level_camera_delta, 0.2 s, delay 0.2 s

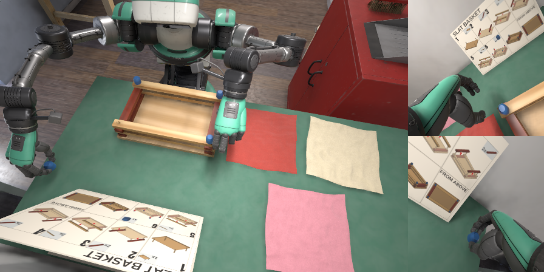R -468 614 234, -1 100 2, -24 2 -97, 19, tips 14 29 124, 24 63 125, 6 63 125, -10 42 56, -22 42 51. L 54 541 290, 0 100 -1, 19 1 98, 44, tips 15 -18 124, 24 -76 125, 6 -76 125, -10 -41 66, -22 -39 60. Base. Camera 1511, 1 88 48, 100 -1 0

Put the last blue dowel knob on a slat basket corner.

R541468540500500500486t501510497i499495498m500496499r500499500l500500500 L500500500500500500501t500500500i500500500m500500500r500500499l500500500
